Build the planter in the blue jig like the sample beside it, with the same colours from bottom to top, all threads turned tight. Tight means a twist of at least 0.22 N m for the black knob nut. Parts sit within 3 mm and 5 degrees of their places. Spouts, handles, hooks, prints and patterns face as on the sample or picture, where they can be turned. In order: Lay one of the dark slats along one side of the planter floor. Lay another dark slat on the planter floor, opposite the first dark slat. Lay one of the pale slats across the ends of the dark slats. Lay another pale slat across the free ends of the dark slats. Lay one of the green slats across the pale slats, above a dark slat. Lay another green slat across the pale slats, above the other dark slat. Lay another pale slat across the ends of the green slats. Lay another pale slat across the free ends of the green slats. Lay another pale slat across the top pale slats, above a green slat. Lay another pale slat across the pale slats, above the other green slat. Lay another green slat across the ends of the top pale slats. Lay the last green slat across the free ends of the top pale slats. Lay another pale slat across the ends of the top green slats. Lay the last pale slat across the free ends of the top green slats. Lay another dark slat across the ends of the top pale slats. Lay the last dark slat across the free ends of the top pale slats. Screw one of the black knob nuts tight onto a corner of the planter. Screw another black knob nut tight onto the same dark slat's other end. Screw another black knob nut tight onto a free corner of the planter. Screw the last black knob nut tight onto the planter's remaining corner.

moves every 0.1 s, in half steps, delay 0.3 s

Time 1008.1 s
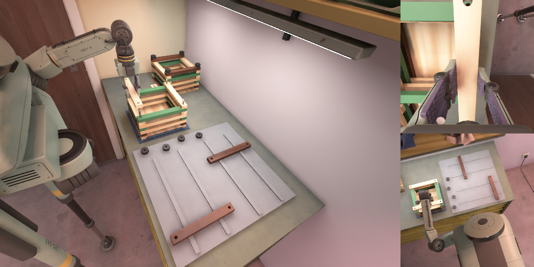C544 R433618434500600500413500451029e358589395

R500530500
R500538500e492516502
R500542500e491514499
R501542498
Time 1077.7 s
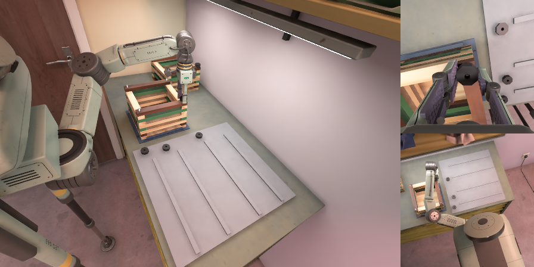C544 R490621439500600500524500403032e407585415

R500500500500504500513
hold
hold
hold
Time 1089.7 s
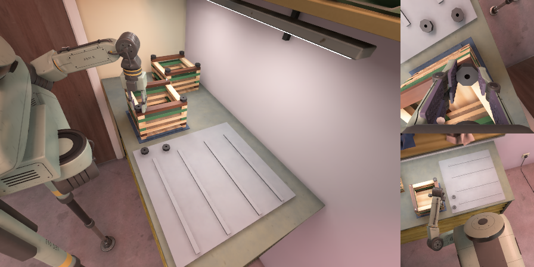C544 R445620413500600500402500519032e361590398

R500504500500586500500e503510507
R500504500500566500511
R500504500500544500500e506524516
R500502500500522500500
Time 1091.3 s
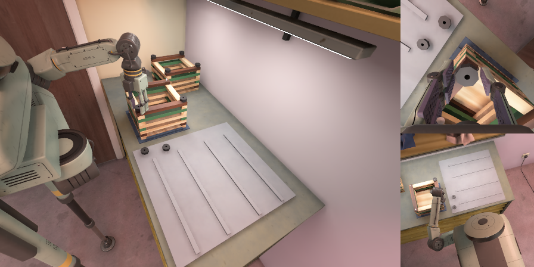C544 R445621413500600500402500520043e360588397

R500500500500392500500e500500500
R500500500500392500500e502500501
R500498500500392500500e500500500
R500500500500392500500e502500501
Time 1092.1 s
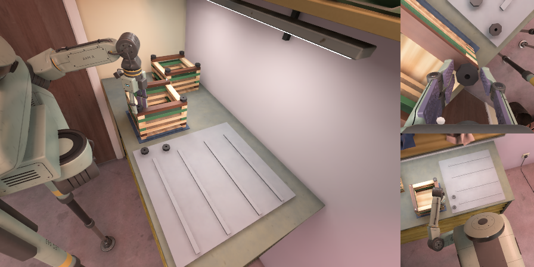C544 R444621413500600500482500402043e360588397

R500500500500396500500e500500500
R500500500500394500500e502500501
R500500500500394500500e500500500
R500500500500394500500e500500500
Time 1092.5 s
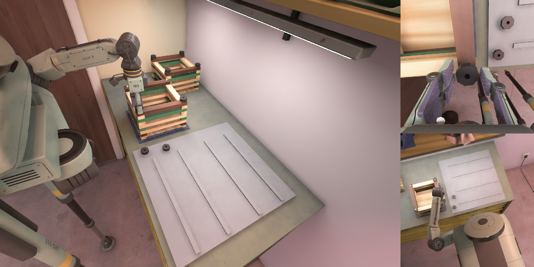C544 R444620413500600500557500418043e360588397

R500500500500392500500e500500500
R500500500500392500500e500500500
R500500500500394500500e500500500
R500500500500392500500e500500500
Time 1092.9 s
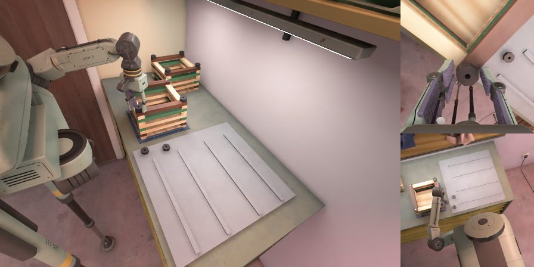C544 R444620413500600500599500483043e360588397

R500500500500392500500e500500500
R500500500500392500500e500500500
R500500500500396500500e500500500
R500500500500414500500e499504502
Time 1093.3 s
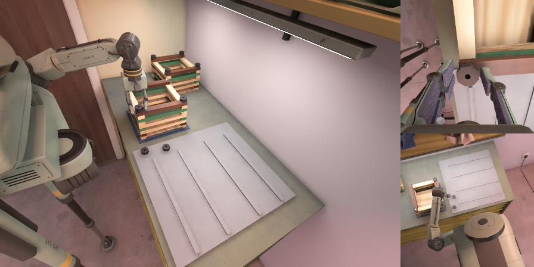C544 R444620413500600500581500558043e360588397

R500500500500434500479e501508506
R500498500500460500500
R500498500500480500500
R500500500
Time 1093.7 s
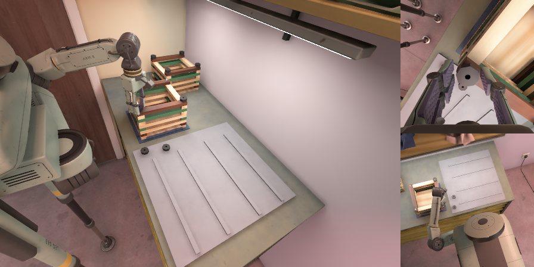C544 R444620413500600500530500595043e360588397

hold
hold
hold
hold
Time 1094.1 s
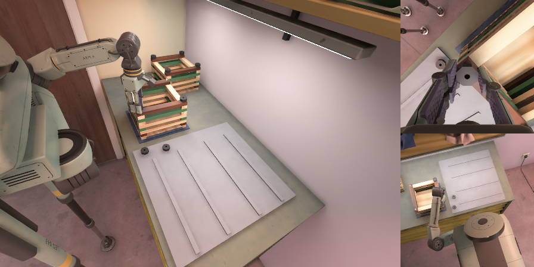C544 R444620413500600500521500598033e360588397

R500500500500524500500e501504503
R500500500500552500500e499508504
R498500499500578500500e502516511
R498502499500598500500e501516510
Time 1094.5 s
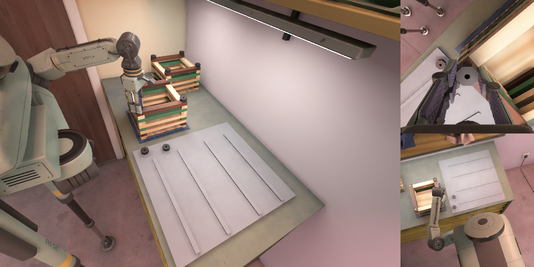C544 R444620413500600500528500596032e360588397

R498502499500604500500e499504502
R498502499500606500500e499498497
R498502499500608500500e500502500
R498502499500608500500e499504502
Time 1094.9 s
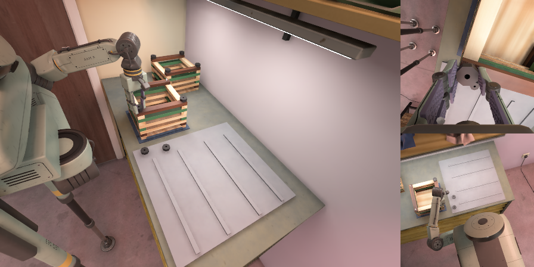C544 R444620413500600500581500559032e361590398

R498502499500608500500e498500499
R498502499500608500500e499498497
R498502499500608500500e500502500
R498502499499606502500e501504503
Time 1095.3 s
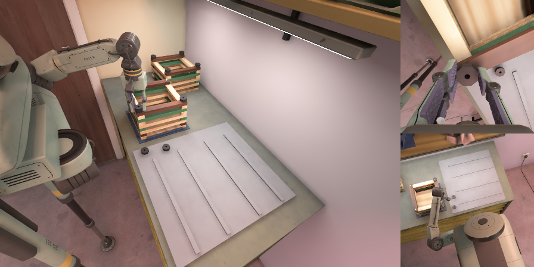C544 R445620414500600500599500483032e361590398

R498502499499608502500e500500500
R498502499500606500500e498498496
R498502499499606502500e500500500
R498502499499606502500e501502503
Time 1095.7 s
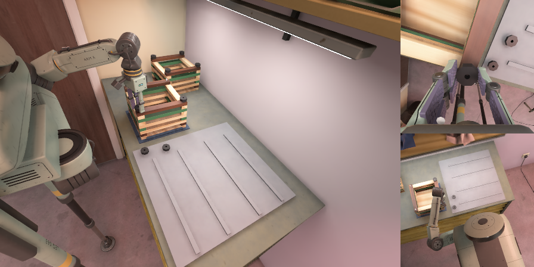C544 R445620413500600500557500418032e361590398

R498502499500608500500e498500499
R498502499500606500500e499496497
R498502499499606502500e500500500
R498502499500608500500e501504503
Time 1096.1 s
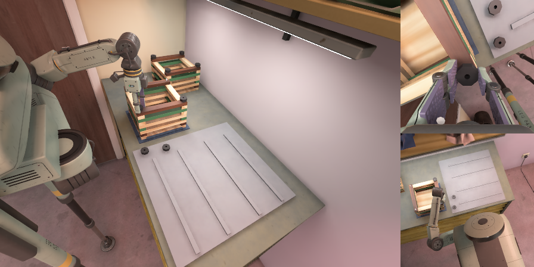C544 R445620413500600500482500402032e361590398

R497502501500608500500e500500500
R497502501499608502500e499496497
R497502501500608500500e500502500
R498502499500608500500e501506503
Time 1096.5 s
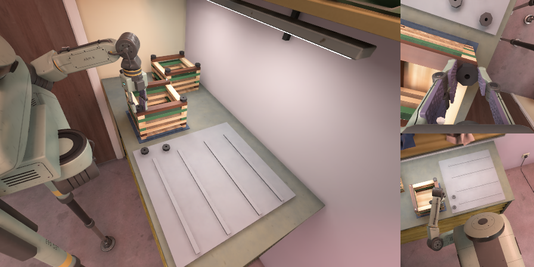C544 R445620413500600500417500444032e361590398

R498502499500606500500e498500499
R500502500500606500500e499496497
R499502502500606500500e501508506
R499502502500602500500e502506504
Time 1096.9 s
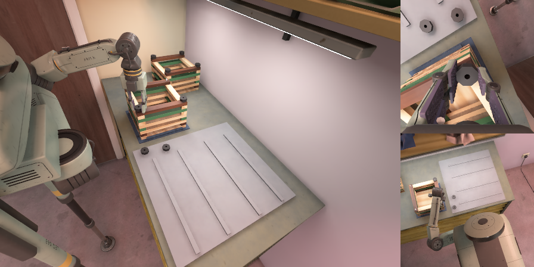C544 R445620413500600500402500520032e361590398

R500502500500588500500e503510507
R500500500500566500511
R500500500500540500500
R500500500500520500500e501508506
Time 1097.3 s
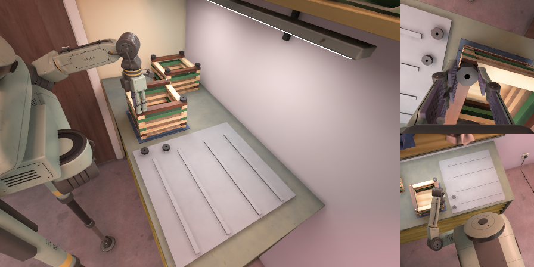C544 R444620413500600500440500580032e361592399

R500500500
hold
hold
R500500500500476500500
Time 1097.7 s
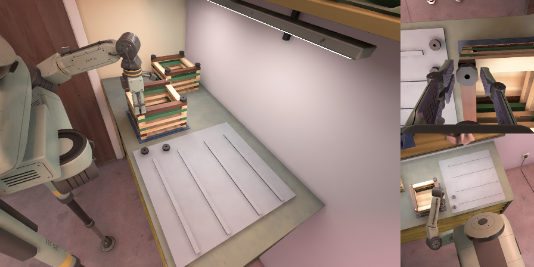C544 R444621413500600500458500591043e362594401

R500500500500448500500e492472480
R500500500500422500500
R500500500500404500500e493472478
R500500500500396500500e496492492
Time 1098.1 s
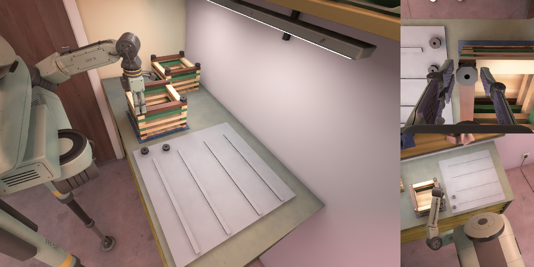C544 R444621413500600500441500581043e361592399

R500500500500394500500e498500499
R500500500500394500500e500500500
R500500500500396500500e500500500
R500500500500392500500e502502501
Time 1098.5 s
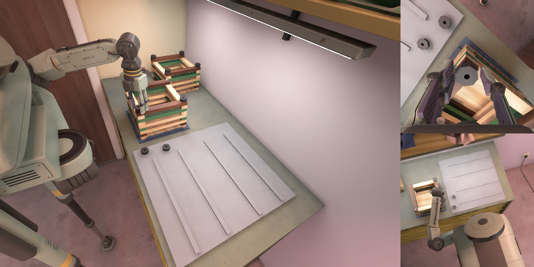C544 R444621413500600500402500519043e360588397

R500500500500392500500e502500501
R500500500500394500500e502500501
R498500499500394500500e500500500
R498500499500392500500e502502501
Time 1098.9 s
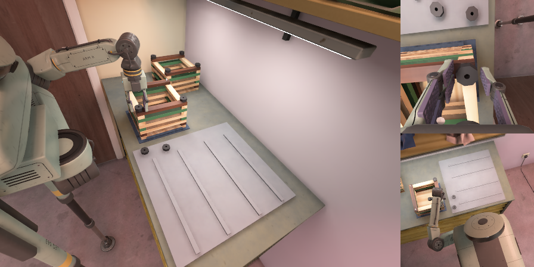C544 R444621413500600500417500444043e360588397

R500500500500394500500e502500501
R502500501500394500500e502500501
R500500500500394500500e500500500
R500500500500394500500e502500501
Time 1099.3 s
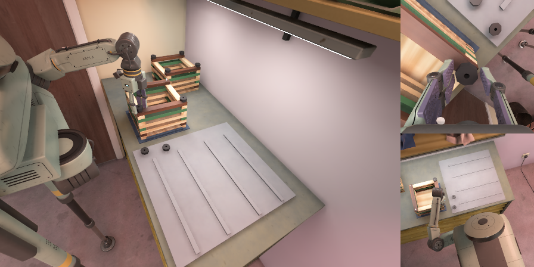C544 R444621413500600500482500402043e360588397

R500500500500392500500e500498500
R500500500500394500500e502500501
R500500500500394500500e500500500
R500500500500394500500e500502500
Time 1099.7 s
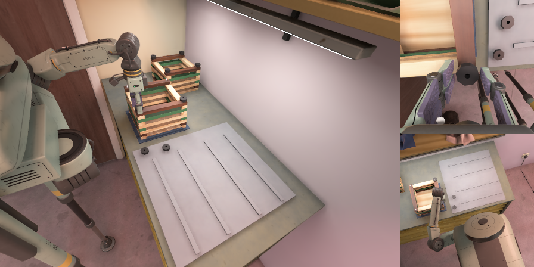C544 R444621413500600500557500418043e360588397

R500500500500394500500e500500500
R500500500500392500500e497502501
R500500500500392500500e500500500
R500500500500394500500e500500500
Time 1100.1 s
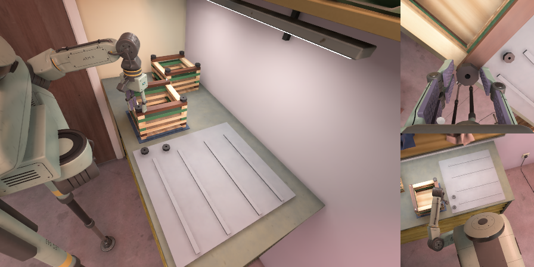C544 R444621413500600500598500482043e360588397

R500500500500392500500e500500500
R500500500500394500500e499502502
R500500500500398500500e499502502
R500500500500414500500e499504502
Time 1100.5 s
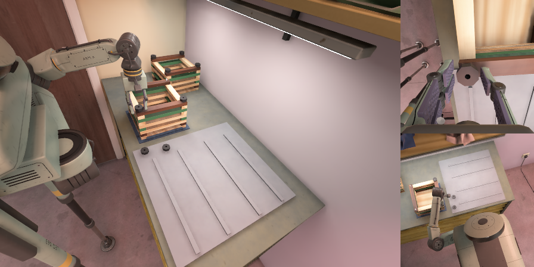C544 R444621413500600500581500558043e360588397

R500500500500436500479
R500500500500460500500e498500499
R500500500500480500500
Re500510507
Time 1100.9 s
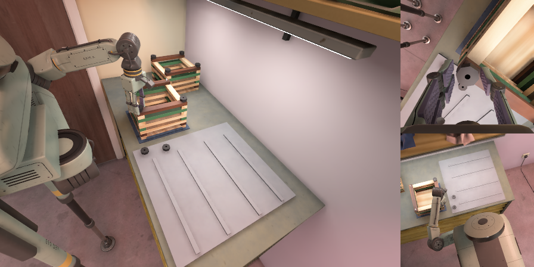C544 R444621413500600500530500595042e360588396

hold
hold
hold
R500502500500524500500e497494493
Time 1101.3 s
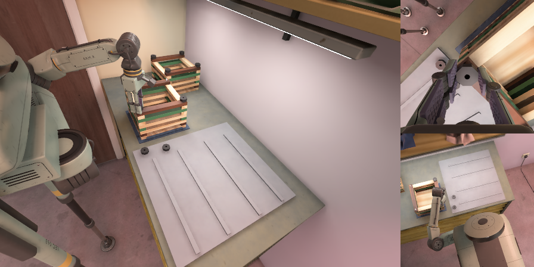C544 R444620413500600500522500598033e360589397

R500502500500552500500e499498497
R500502500500580500500e501506503
R500502500500596500500e504516512
R500502500500608500500e502512508
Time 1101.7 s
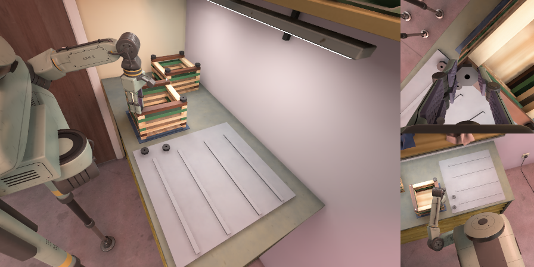C544 R444620413500600500539500592032e360588397

R500502500500608500500e499504502
R498502499500610500500e499504502
R498502499500608500500e499506502
R498502499500606500500e498500499
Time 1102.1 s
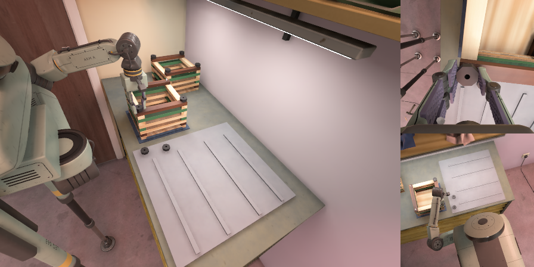C544 R444621414500600500591500541032e361590398

R498502499500608500500e498498496
R498502499500608500500e500502500
R498502499500610500500e501506503
R498502499500610500500e498500499
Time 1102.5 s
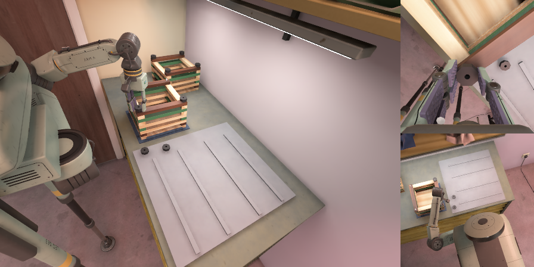C544 R445621414500600500594500465032e361590398

R498502499499608502500e498496496
R498502499499610502500e502500501
R498502499499608502500e501504503
R498502499499608502500e498498499
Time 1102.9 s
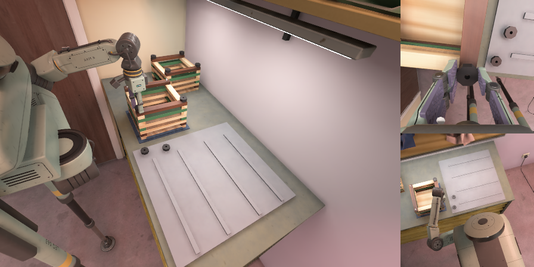C544 R445621414500600500540500408032e361590398

R497502501499610502500e499496497
R497502501499608502500e500500500
R497502501499608502500e501504503
R497502501500608500500e500500500
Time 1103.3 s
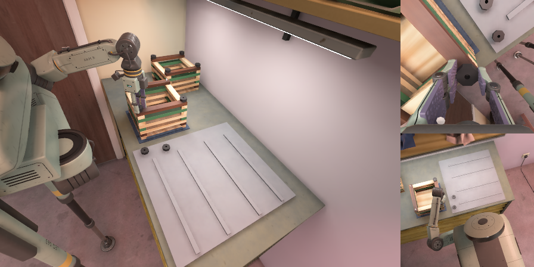C544 R445621413501600500462500407032e361590398

R497502501500608500500e499496497
R497502501500608500500e500500500
R497502501502610501500e503502502
R499502502502606501500e500500500
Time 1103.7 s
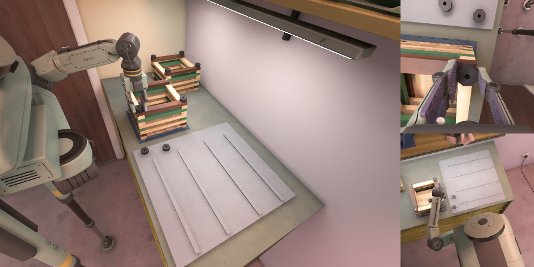C544 R445621413501600500408500461032e361590398

R499502502500608500500e499496497
R499502502500610500500e502506504
R499502502500604500500e502506504
R500502500500588500500e503510507
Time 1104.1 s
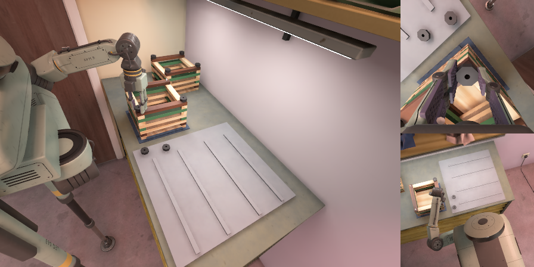C544 R444621413500600500408500539032e361590398

R500502500500566500511
R500500500500540500500
R500500500500518500500
R500500500500508500500
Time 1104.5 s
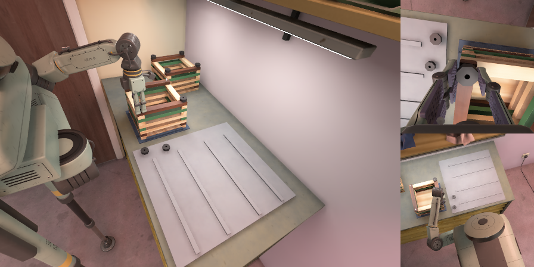C544 R444621413500600500450500587033e361593401

hold
hold
hold
hold
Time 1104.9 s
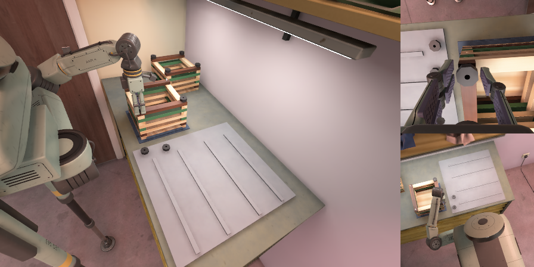C544 R444621413500600500458500591043e362596402

hold
R500500500500476500500e493480486
R500500500500448500500
R500500500502422501500
R500500500500404500500e492472480
R500500500500394500500e497488491
R500500500500392500500e498500499
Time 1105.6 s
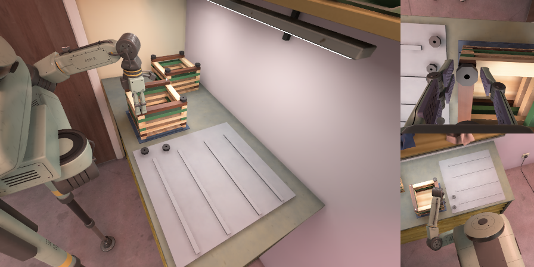C544 R444621413500600500437500578043e361590398

R500500500500394500500e500502500
R500500500500394500500e498500499
R500500500500394500500e500500500
R500500500500392500500e500500500
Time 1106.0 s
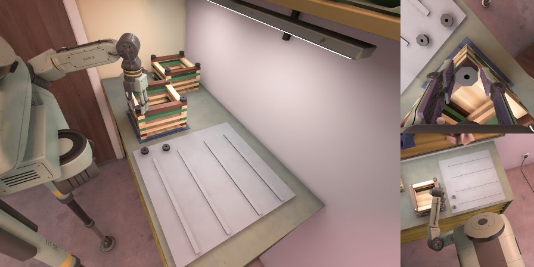C544 R444621413500600500401500511043e360588397

R500500500500392500500e501502503
R500500500500396500500e500500500
R500500500500394500500e502500501
R500500500500394500500e502500501
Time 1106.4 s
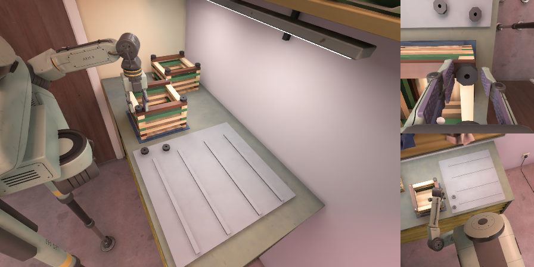C544 R444621413500600500422500437043e360589397

R500500500500392500500e502502501
R500500500500394500500e502500501
R500500500500394500500e502500501
R500500500500392500500e502500501
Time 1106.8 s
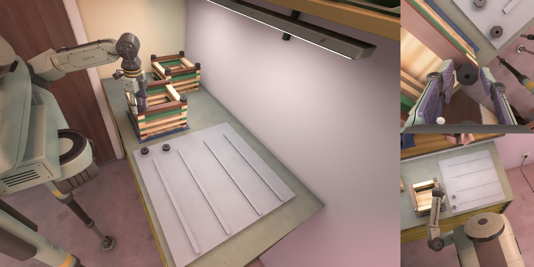C544 R444621413500600500490500400043e360589397

R500502500500394500500e502502501
R500500500500396500500e502500501
R500500500500392500500e502500501
R500500500500392500500e500500500
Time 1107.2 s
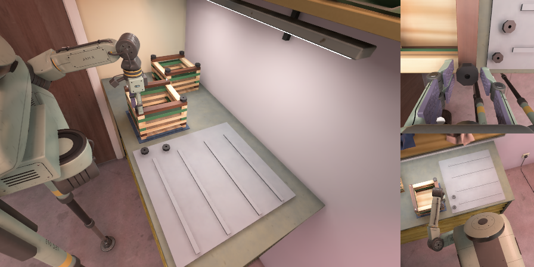C544 R444621413500600500564500423043e360589397

R500500500500392500500e499492494
R500500500500396500500e499492494
R498500499500394500500e499498497
R500500500500394500500e500500500
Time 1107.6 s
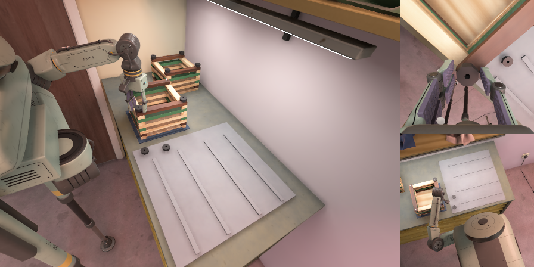C544 R444621413500600500600500491043e360588397

R500500500500392500500e500500500
R500500500500398500500e499502502
R500500500500414500500e502504504
R500500500500434500479e499504502
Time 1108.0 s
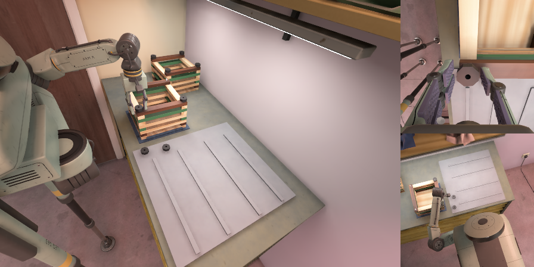C544 R444621413500600500576500565043e360587396

R500500500500458500500
R500500500500480500500
hold
hold
